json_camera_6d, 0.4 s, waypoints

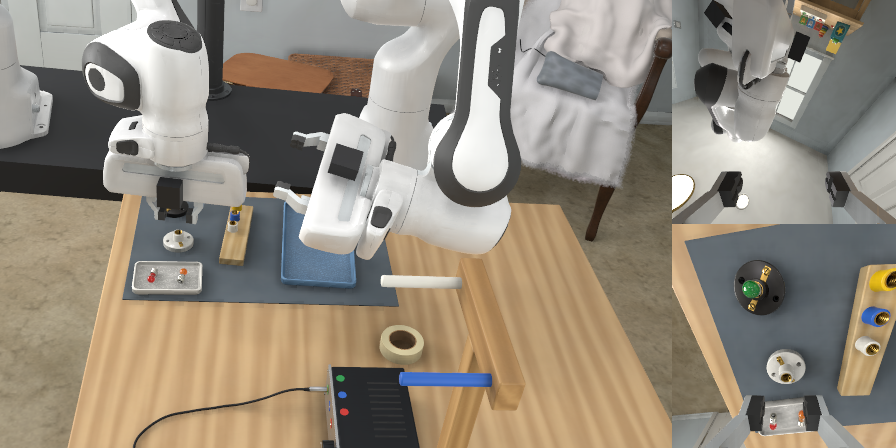R -235 -16 1213, -11 80 59, 99 12 2, 32. L -56 -75 1068, -95 -30 -5, -22 80 -56, 70. Camera 784, 11 -80 -59
{"right": {"position": [-0.235, -0.016, 1.213], "rotation": [0.052, -0.588, 0.807, 0.993, 0.117, 0.022], "gripper": 0.032}, "left": {"position": [-0.056, -0.075, 1.068], "rotation": [-0.204, 0.519, 0.830, -0.221, 0.802, -0.555], "gripper": 0.070}}

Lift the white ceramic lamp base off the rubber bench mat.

{"right": {"position": [-0.232, -0.014, 1.215], "rotation": [0.050, -0.587, 0.808, 0.994, 0.112, 0.020], "gripper": 0.032}, "left": {"position": [-0.059, -0.076, 1.081], "rotation": [-0.457, 0.733, 0.504, 0.107, 0.607, -0.787], "gripper": 0.070}}
